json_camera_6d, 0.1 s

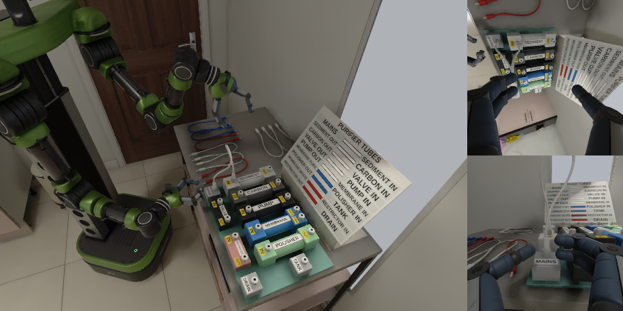R -128 119 1039, 91 -37 20, 40 59 -71, 27, tips 0 -22 130, 12 21 130, -12 22 130. L 11 -133 899, 41 76 50, 89 -45 -4, 86, tips 0 52 146, 12 -51 146, -12 -51 147. Base. Camera 1757, 1 -72 -70
{"right": {"position": [-0.128, 0.119, 1.039], "rotation": [-0.145, -0.720, -0.678, 0.398, 0.585, -0.707], "gripper": 0.027, "thumb": [0.000, -0.022, 0.130], "index": [0.012, 0.021, 0.130], "middle": [-0.012, 0.022, 0.130]}, "left": {"position": [0.011, -0.133, 0.899], "rotation": [-0.197, -0.464, 0.863, 0.892, -0.450, -0.039], "gripper": 0.086, "thumb": [0.000, 0.052, 0.146], "index": [0.012, -0.051, 0.146], "middle": [-0.012, -0.051, 0.147]}, "base": [0.000, 0.000, 0.000]}

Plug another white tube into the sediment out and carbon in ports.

{"right": {"position": [-0.128, 0.116, 1.035], "rotation": [-0.147, -0.720, -0.679, 0.398, 0.585, -0.706], "gripper": 0.026, "thumb": [0.000, -0.023, 0.129], "index": [0.012, 0.021, 0.130], "middle": [-0.012, 0.021, 0.130]}, "left": {"position": [0.011, -0.134, 0.899], "rotation": [-0.197, -0.464, 0.863, 0.892, -0.450, -0.038], "gripper": 0.084, "thumb": [0.000, 0.050, 0.146], "index": [0.012, -0.049, 0.146], "middle": [-0.012, -0.049, 0.147]}, "base": [0.000, 0.000, 0.000]}
